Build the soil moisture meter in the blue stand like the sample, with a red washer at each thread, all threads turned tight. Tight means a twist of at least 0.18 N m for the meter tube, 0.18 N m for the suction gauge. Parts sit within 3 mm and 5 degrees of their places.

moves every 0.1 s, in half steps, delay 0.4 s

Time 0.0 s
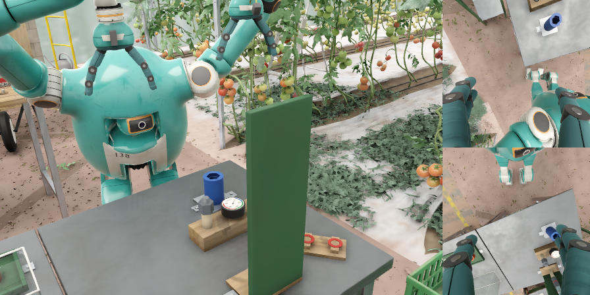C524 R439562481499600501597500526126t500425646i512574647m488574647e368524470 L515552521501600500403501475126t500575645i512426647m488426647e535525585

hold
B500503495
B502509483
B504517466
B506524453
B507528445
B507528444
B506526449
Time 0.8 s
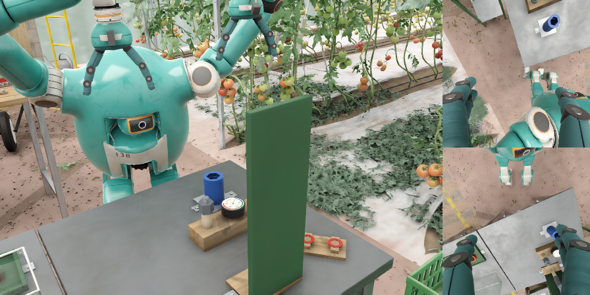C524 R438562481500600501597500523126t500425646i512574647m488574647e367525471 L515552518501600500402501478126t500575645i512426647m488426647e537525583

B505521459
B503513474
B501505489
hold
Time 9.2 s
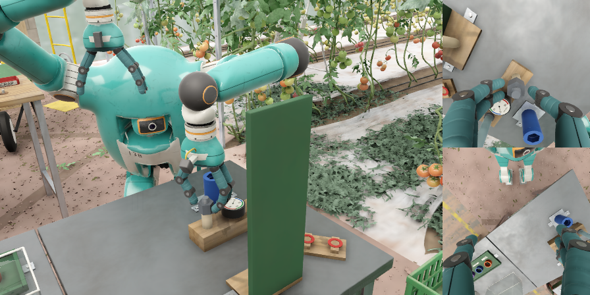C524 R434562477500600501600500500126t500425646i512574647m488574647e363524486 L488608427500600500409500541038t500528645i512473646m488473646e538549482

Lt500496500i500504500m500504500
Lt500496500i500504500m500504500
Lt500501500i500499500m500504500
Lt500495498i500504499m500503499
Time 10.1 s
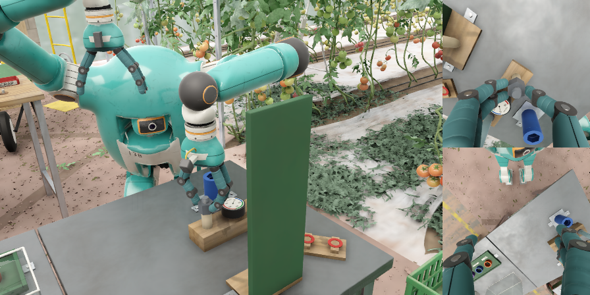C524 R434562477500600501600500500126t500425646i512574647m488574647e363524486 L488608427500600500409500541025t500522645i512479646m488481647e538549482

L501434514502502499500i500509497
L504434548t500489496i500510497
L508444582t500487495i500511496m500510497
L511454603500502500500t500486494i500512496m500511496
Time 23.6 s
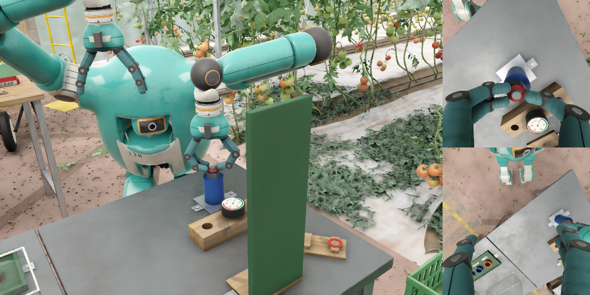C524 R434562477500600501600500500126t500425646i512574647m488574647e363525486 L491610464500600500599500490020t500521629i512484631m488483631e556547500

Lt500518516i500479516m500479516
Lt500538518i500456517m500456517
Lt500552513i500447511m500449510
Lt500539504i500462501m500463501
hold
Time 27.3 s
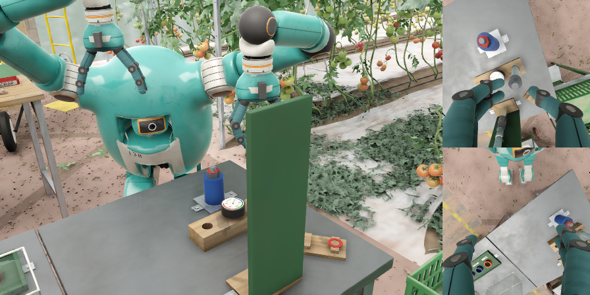C524 R434562477500600501600500500126t500425646i512574647m488574647e363525486 L517584448500600500599500516039t500529645i512473647m488473646e559544506

hold
hold
hold
Lt500495500i500505500m500505500
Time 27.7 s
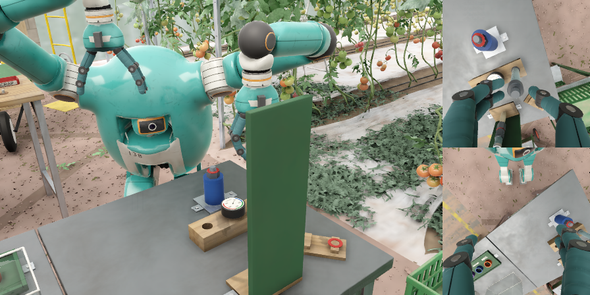C524 R434562477500600501600500500126t500425646i512574647m488574647e363525486 L517590447500600500599500516039t500529645i512473647m488473646e560546506

hold
Lt500495500i500505500
Lt500495500i500505500m500504500
Lt500495500i500505500m500504500
Lt500495500i500505500m500504500
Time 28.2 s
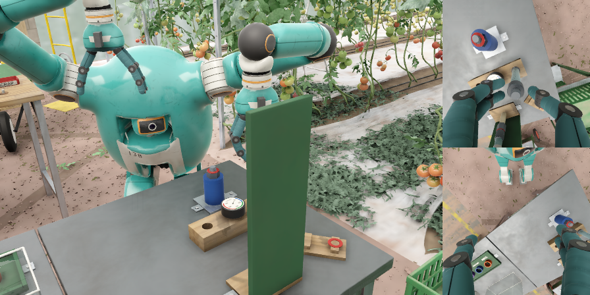C524 R434562477500600501600500500126t500425646i512574647m488574647e363525486 L517591447500600499599500516035t500527645i512475647m488475646e560546506

Lt500495500i500505500m500504500
Lt500501500i500501500m500505500
Lt500498499i500502499m500501500
Lt500494498i500505498m500503499
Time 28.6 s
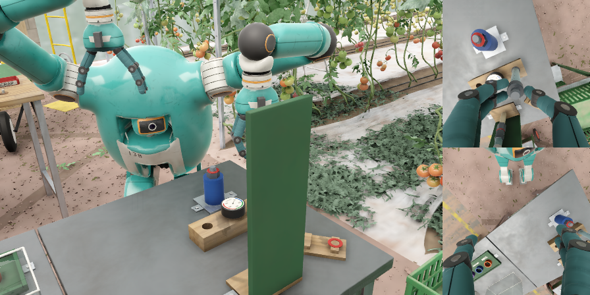C524 R434562477500600501600500500126t500425646i512574647m488574647e363525486 L517591447500600499599500516025t500521645i512480647m488479646e560546506

Lt500488496i500507498m500505498
Lt500491497i500506498m500504498
L500492500m500505498
L500476500
L498456501i500507498m500506498
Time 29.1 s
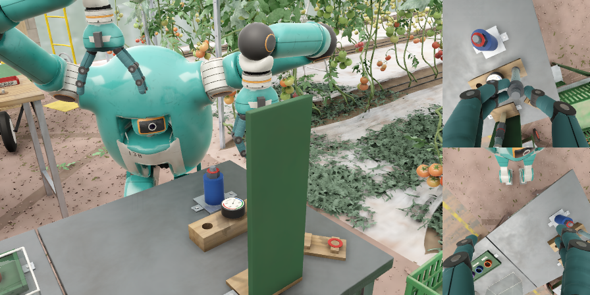C524 R434562477500600501600500500126t500425646i512574647m488574647e363525486 L517591447500600499599500516022t500520646i512482647m488482647e560546506

L497438502
L484424509502498499500t500491497i500508498m500507498
L464416522t500490497e474462492
L442416537500498500500t500489496i500509497m500508497e471458495
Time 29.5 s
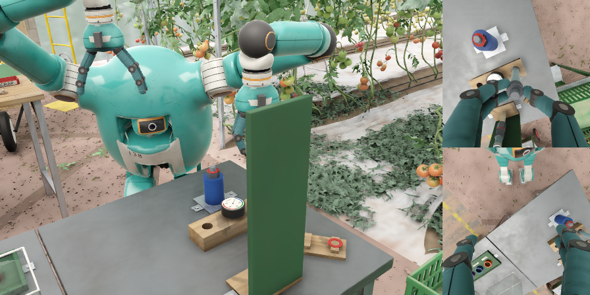C524 R434562477500600501600500500126t500425646i512574647m488574647e363525486 L517589447500600499599500516020t500519645i512482647m488482646e560545506

L427426546e470462493
L423452551e471468492
L425482550501498502500m500508498e476474495
L439510542
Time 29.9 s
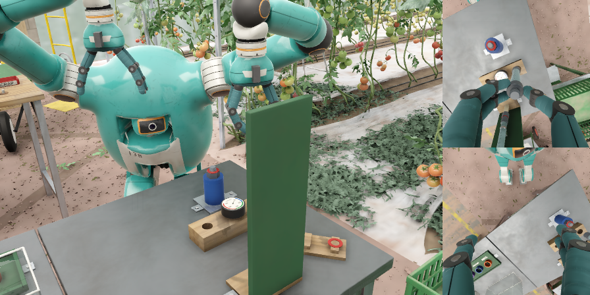C524 R434562477500600501600500500126t500425646i512574647m488574647e363524486 L513573450500600500599500517020t500519645i512482647m488482646e556540505

L462532526
L480532513
L494518505
hold
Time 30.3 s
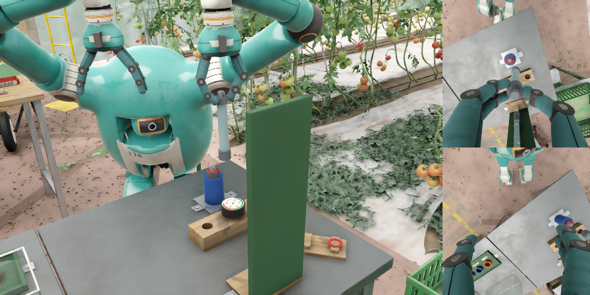C524 R434562477500600501600500500126t500425646i512574647m488574647e363525486 L497562460500600499598500518019t500518645i512482647m488482646e550533504

hold
hold
L502502499500494500500
L502504499500486500500
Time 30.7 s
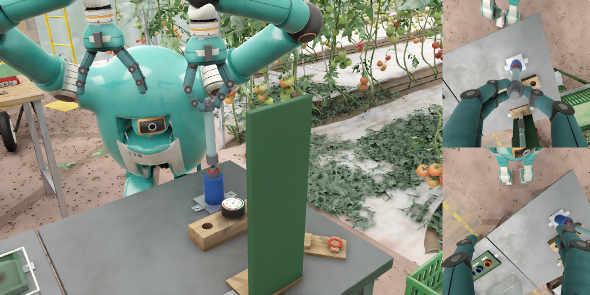C524 R434562477500600501600500500126t500425646i512574647m488574647e363525486 L491568464500600500598500518019t500518645i512482647m488482646e550533503

L500508500502486499500
L500508500
L500508500500498500500
L500508500
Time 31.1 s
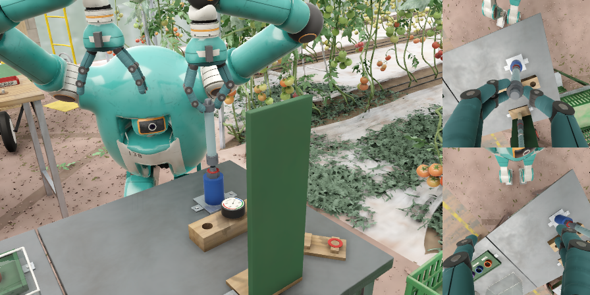C524 R434562477500600501600500500126t500425646i512574647m488574647e363525486 L492568464500600500598500522019t500518645i512482647m488482646e550533503

L500508500
L500508500
L500506500
hold
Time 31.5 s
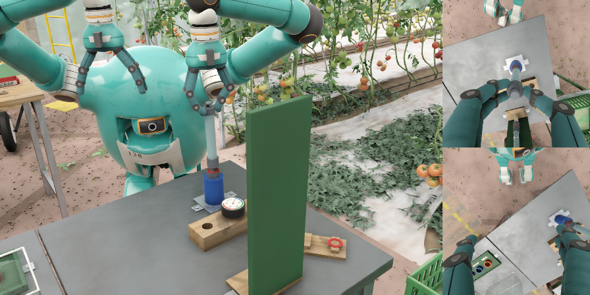C524 R434562477500600501600500500126t500425646i512574647m488574647e363525486 L492570464500600500596500526019t500518645i512482647m488482646e550534503

hold
L500502500500528500500t500485494i500512496m500512496
L500504500500558500500t500484493i500513495m500513495
L500504500500584500500t500483493i500514495
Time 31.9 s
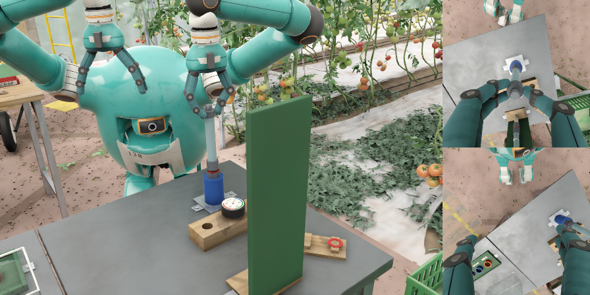C524 R434562477500600501600500500126t500425646i512574647m488574647e363525486 L492571464500600500596500526019t500518645i512482647m488482646e551534503

L500502500500604500500e501508494
L500502500500614500500
L500502500501616502500
L500502500501616502500e501510492
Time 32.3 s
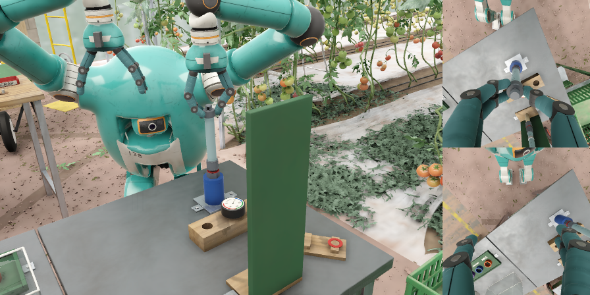C524 R434562477500600501600500500126t500425646i512574647m488574647e363525486 L492572464500600500600500506019t500518645i512483646m488482646e551535503

L500504500500616500500
L500504500500616500500
L500502500500616500500
L500502500500616500500e500510493
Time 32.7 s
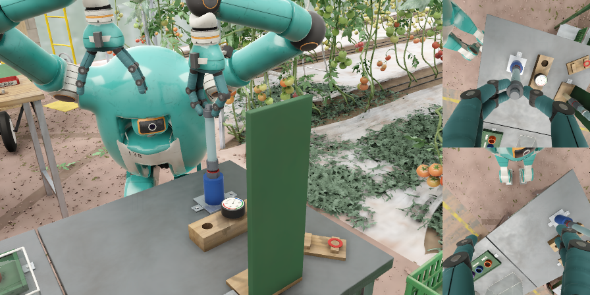C524 R434562477500600501600500500126t500425646i512574647m488574647e363525486 L492572464500600500565500424018t500518645i512483646m488483646e551538501

L500504500500616500500
L500502500500614500500
L500502500501614502500e500510493
L500504500501616502500
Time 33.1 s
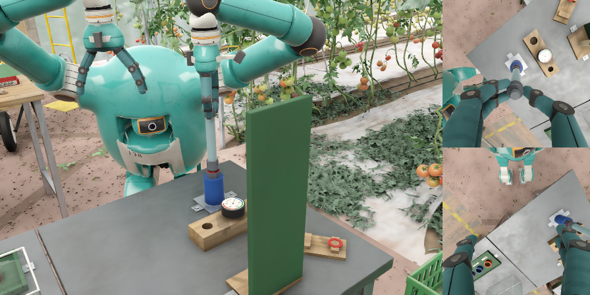C524 R434563477500600501600500500126t500425646i512574647m488574647e363524486 L492572464500600500484500401018t500518645i512483646m488483646e552540499

L500502500500616500500
L500502500500614500500e500504497
L500504500500614500500e501498502
L500504500501616502500
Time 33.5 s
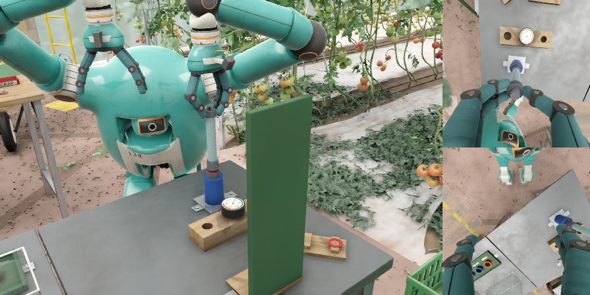C524 R434562477500600501600500500126t500425646i512574647m488574647e363525486 L492572464500600500414500448018t500518645i512483646m488483646e552542497

L500502500501616502500e501500502
L502502499500616500500
L502502499500616500500e502498503
L500504500501614502500e502498503
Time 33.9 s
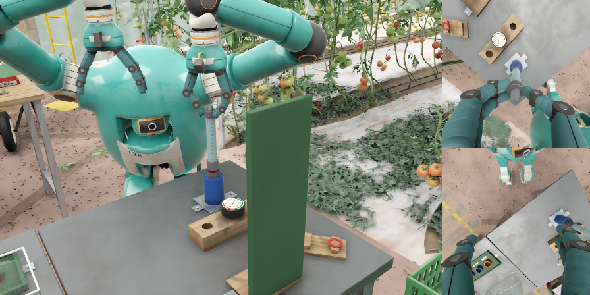C524 R434562478500600501600500500126t500425646i512574647m488574647e363524486 L492572464500600500405500532018t500518645i512483646m488483646e551544496

L500502500501614502500
L500502500501616502500e501500502
L500502497500616500500
L500502500498614501500e500506497
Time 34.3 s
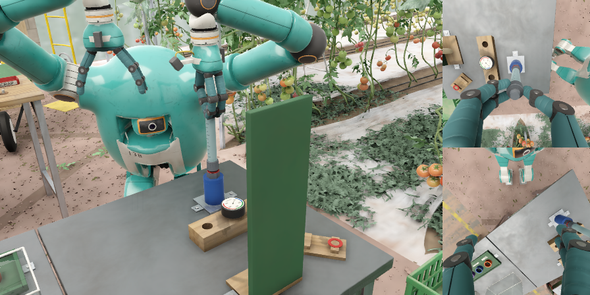C524 R434562478500600501600500500126t500425646i512574647m488574647e363524486 L492572464501600500463500593018t500518645i512483646m488483646e551544496

L500504500501608502500
L500502500501568502500
L499502498500524500500
hold
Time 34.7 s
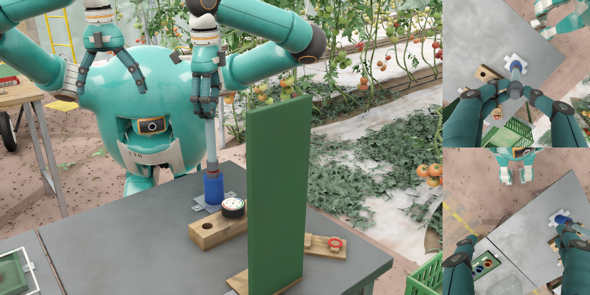C524 R434562478500600501600500500126t500425646i512574647m488574647e363525486 L492572464500600500546500589018t500518645i512483646m488483646e551544496

L500502500
L500500500500500500500
hold
hold
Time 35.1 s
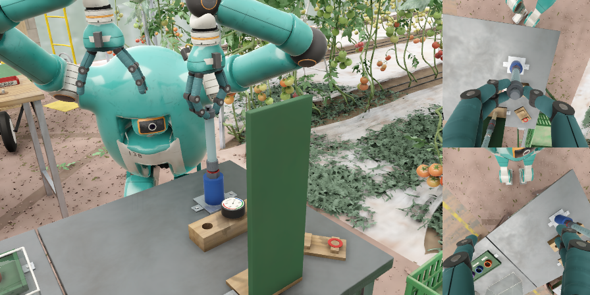C524 R434562477500600501600500500126t500425646i512574647m488574647e363525486 L492572464500600500578500563018t500518645i512483646m488483646e551546495

hold
L500502500500498500500t500486495i500512496m500511496
L500504500500496500500t500494498i500505499m500505499
L500504500500492500500t500501500i500499500m500499500
L500504500500482500500t500502500i500498500m500498500
L500504500502446499500t500503500i500497500m500497500
L502502499502408499500t500503500i500496500m500496500
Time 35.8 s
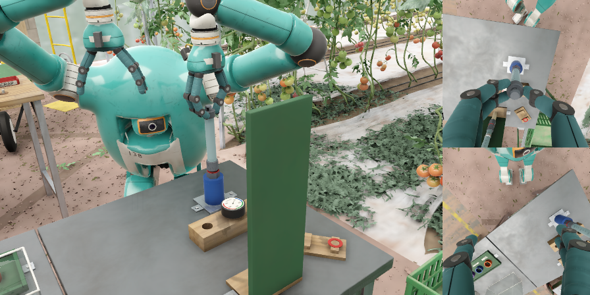C524 R434562477500600501600500500126t500425646i512574647m488574647e363525486 L492572464500600500578500563019t500518645i512483646m488483646e551546495

L499500498499390498500t500506500i500493500m500494500e501484512
L500498500499386498500
L500498500500384500500i500496500
L500500500500386500500e501486512
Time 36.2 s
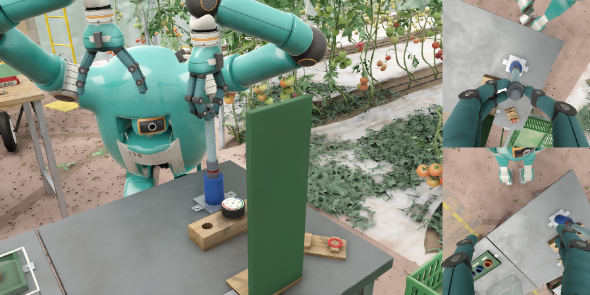C524 R434562477500600501600500500126t500425646i512574647m488574647e363525486 L492572464500600501556499583025t500521645i512480647m488480646e551546495

L500500500500386500500
L500500500499386498500
L500500500499386498500e500486510
L500500500500386500500
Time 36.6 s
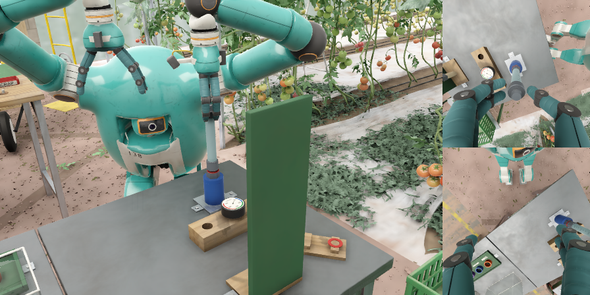C524 R434562477500600501600500500126t500425646i512574647m488574647e363525486 L491572464500600500475500597035t500527645i512474647m488475646e551543497

L500500500500386500500
L502500499500388500500e500488510
L500500500499386498500
L500500500499386498500
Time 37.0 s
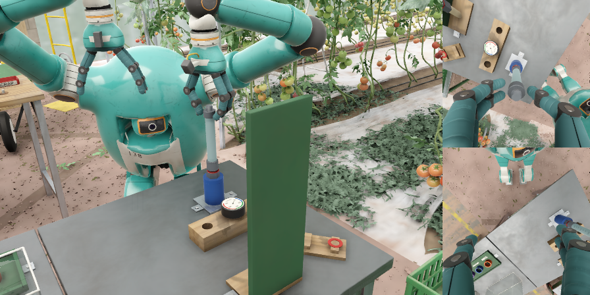C524 R434562477500600501600500500126t500425646i512574647m488574647e363525486 L492572464500600500416500554036t500527645i512474647m488474646e552540499

L500500500500384500500e497486510
L500500500500386500500
L501498502500386500500
L500500500500388500500
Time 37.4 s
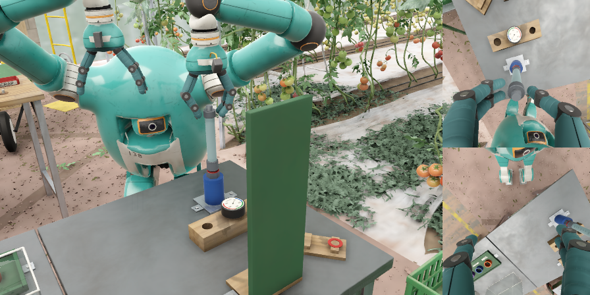C524 R434562477500600501600500500126t500425646i512574647m488574647e363525486 L492572464500600500408500462036t500527645i512474647m488474646e552538501

L500500500500388500500
L500500500502386499500e500506493
L500500500502386499500
L500502500499392498500
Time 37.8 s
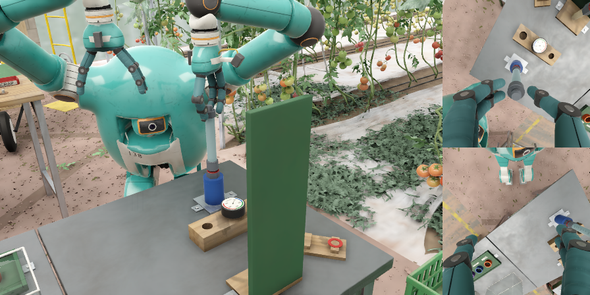C524 R434562477500600501600500500126t500425646i512574647m488574647e363525486 L492572464500600500459500409036t500527645i512474647m488474646e551535503

L500500500499434498500
L500500500500476500500
hold
hold
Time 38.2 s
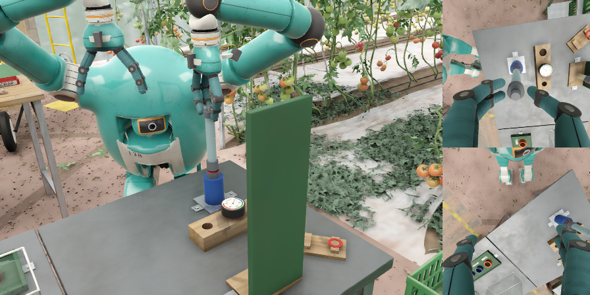C524 R434562477500600501600500500126t500425646i512574647m488574647e363524486 L492572464500600500550500413036t500527645i512474647m488474646e551536502

L500498500500502500500t500496500i500504500m500504500
L500496500500504500500t500495500i500505500
Li500505500m500504500
L500498500500504500500t500495500i500505500m500504500
L500500500500508500500t500495500i500505500m500504500
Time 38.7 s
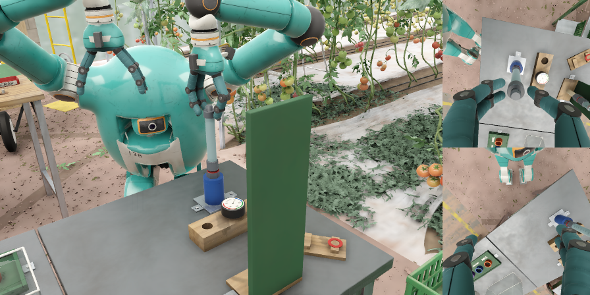C524 R434562477500600501600500500126t500425646i512574647m488574647e363524486 L492572464500600500566500425036t500527645i512474647m488474646e551535503

L500500500500512500500t500495500i500505500m500504500
L500500500500526500500t500501500i500505500m500504500
L500502500500544500500t500496499i500503499m500502500
L500502500500576500500t500489496i500507497m500506498
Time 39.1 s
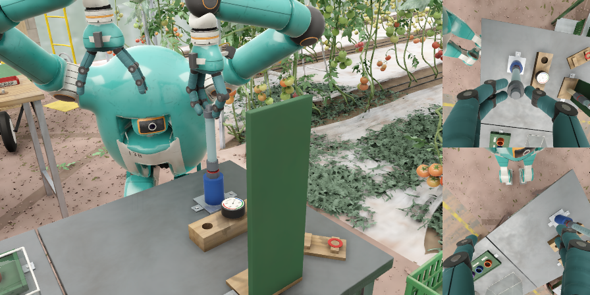C524 R434562477500600501600500500126t500425646i512574647m488574647e363524486 L492572464500600500564500424026t500522645i512479647m488479646e551535503

L500502500501604502500t500482493i500511495m500510496
L500502500501616502500t500482492i500512495m500511495
L500500500500616500500i500513496m500512496e500510493
L500500500500620500500
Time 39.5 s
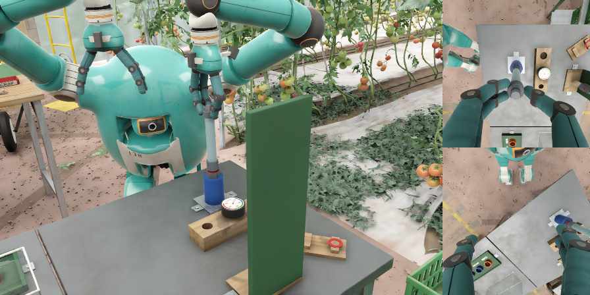C524 R434562477500600501600500500126t500425646i512574647m488574647e363524486 L492572464500600500548500412022t500521646i512482647m488482647e551536502

L500500500500620500500
L500500500501620502500t500484494i500514495m500513496e501512492
L500500500501620502500
L500500500498618501500
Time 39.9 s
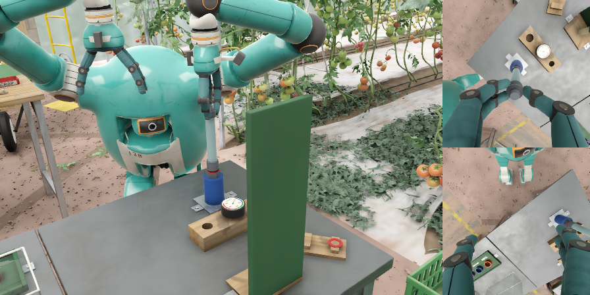C524 R434563477500600501600500500126t500425646i512574647m488574647e363525486 L492572464500600500469500405019t500518645i512482646m488482646e552539500

L500500500498618501500e500514490
L500500500501620502500
L500500500501620502500e498510491
L500500500501618502500
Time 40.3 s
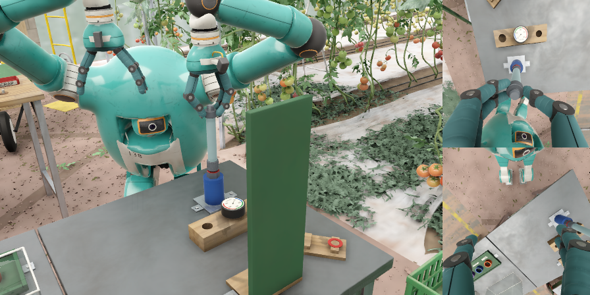C524 R434562477500600501600500500126t500425646i512574647m488574647e363525486 L492572464500600501406501466019t500518645i512483646m488482646e551542498

L498500501500618500500
L500500500498620501500e498514491
L500500500500618503500
L500500500501620502500e500500500
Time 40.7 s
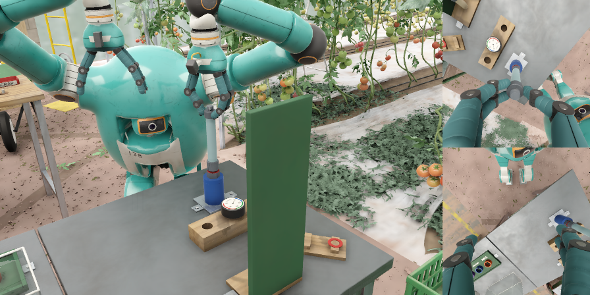C524 R434562477500600501600500500126t500425646i512574647m488574647e363524486 L492572464500600500415500552019t500518645i512483646m488482646e551545496

L500500500500620500500
L500500500500618500500e497508492
L500502500501610502500
L500500500501570502500e500506497
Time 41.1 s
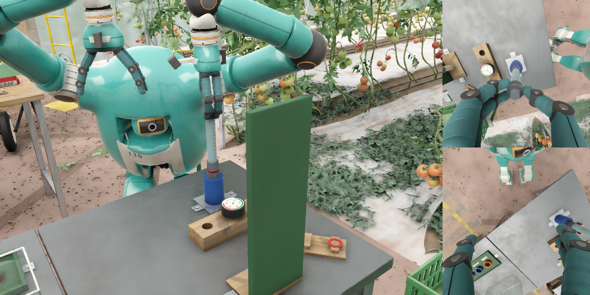C524 R434563477500600501600500500126t500425646i512574647m488574647e363525486 L492572464500600500486500599019t500518645i512483646m488482646e551548493

L500500500500526500500
hold
hold
L498500501t500491497i500507498m500506498
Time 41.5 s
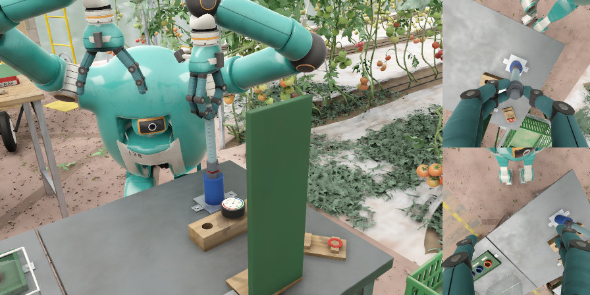C524 R434563477500600501600500500126t500425646i512574647m488574647e363525486 L492572464500600500566500575019t500518645i512483646m488482646e551549492

L498500501500496500500t500499500i500501500m500501500
L498500501500494500500t500502500i500498500m500499500
L498500501500484500500t500503500i500497500m500497500e501492504
L500502500502446499500t500503500i500496500m500496500e505478516
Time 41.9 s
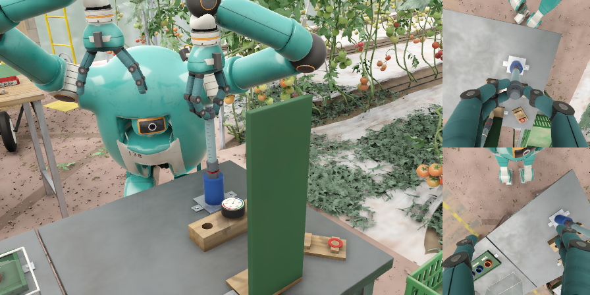C524 R434562477500600501600500500126t500425646i512574647m488574647e363525486 L492572464500600500574500567019t500518645i512483646m488482646e551549492

L500502500502408499500t500506500i500493500m500493500e505464526
L500500500499390498500m500495500
L500498500499386498500e503480518
L502500499500386500500
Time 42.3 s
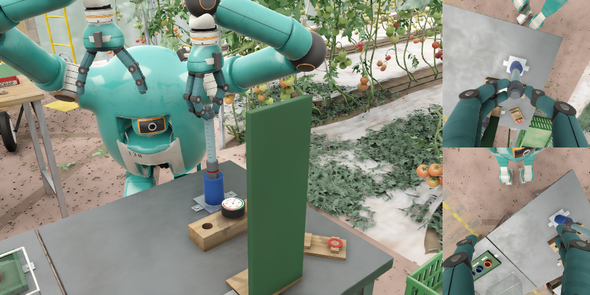C524 R434562477500600501600500500126t500425646i512574647m488574647e363524486 L491572464500600500566500575024t500521646i512480647m488480646e551548493

L503498500500384500500
L500500500499384498500e501486512
L500500500499386498500
L500500500500388500500
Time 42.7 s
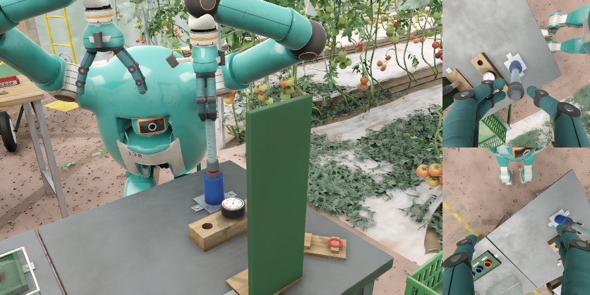C524 R434563477500600501600500500126t500425646i512574647m488574647e363525486 L491572464500600500491500600035t500527646i512474647m488475647e551542497

L500500500500386500500
L500500500499386498500
L500500500499386498500
L500500500500386500500e499484511
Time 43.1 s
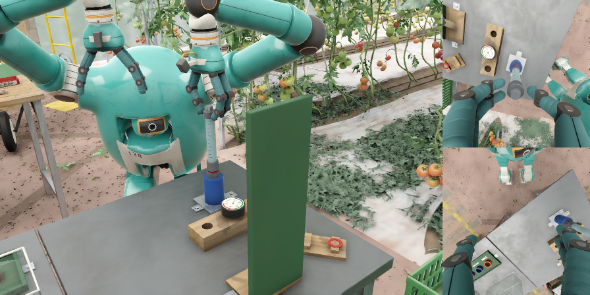C524 R434562477500600501600500500126t500425646i512574647m488574647e363525486 L491572464500600500419500558036t500527646i512474647m488474647e551540499

L500500500500384500500
L500498500500386500500
L500500500500388500500
L500500500500386500500
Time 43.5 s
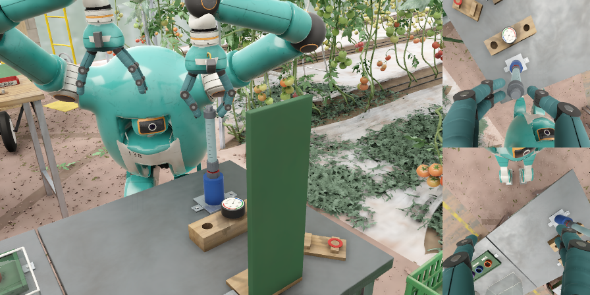C524 R434562477500600501600500500126t500425646i512574647m488574647e363525486 L491572464500600500403500477036t500527646i512474647m488474647e551538500

L500500500500384497500
L500500500500386497500
L500500500500386500500e502502499
L500500500498388501500e501508494
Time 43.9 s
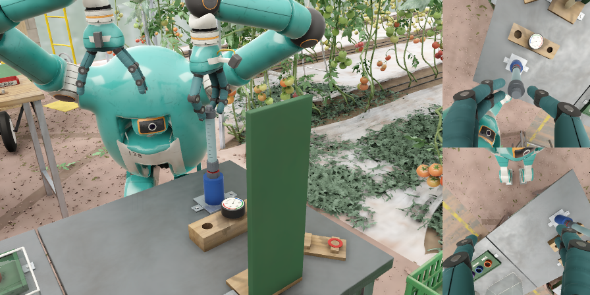C524 R434562477500600501600500500126t500425646i512574647m488574647e363525486 L491572464500600500454500411036t500527646i512474647m488474647e551536502

L500500500500392500500
L500500500500432500500
hold
hold
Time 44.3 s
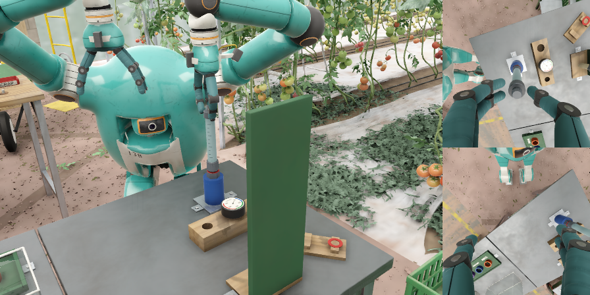C524 R434562477500600501600500500126t500425646i512574647m488574647e363524486 L491572464500600500537500407036t500527646i512474647m488474647e551535503

hold
L502502499t500495500i500505500m500505500
L502502499500502500500
Lt500495500i500505500m500505500
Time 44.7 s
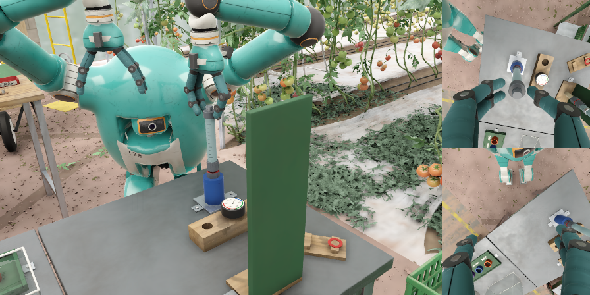C524 R434562477500600501600500500126t500425646i512574647m488574647e363525486 L491572464500600500570500429036t500527646i512474647m488474647e551535503

L502500499500504500500t500495500i500505500m500505500
L500500500500508500500t500495500i500505500m500505500
L500500500500514500500t500495500i500505500m500505500
L500500500500526500500t500500499i500502500m500500499
L500500500500544500500t500493497i500505498m500505498
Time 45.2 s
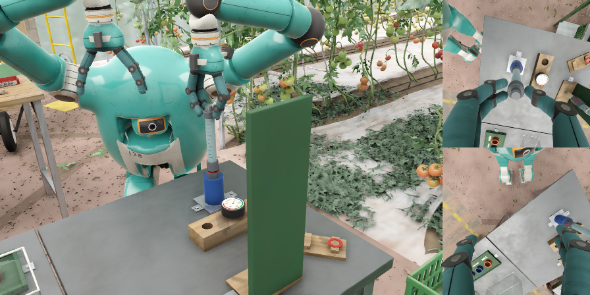C524 R434562477500600501600500500126t500425646i512574647m488574647e363525486 L492572464500600500570500428026t500522646i512479647m488479647e551536503

L500500500500572500500t500486494i500510496m500509496
L500500500500596500500t500481493i500513495m500513496e500508493
L500500500500606500500t500482493m500513496
L498500501500610500500i500513495
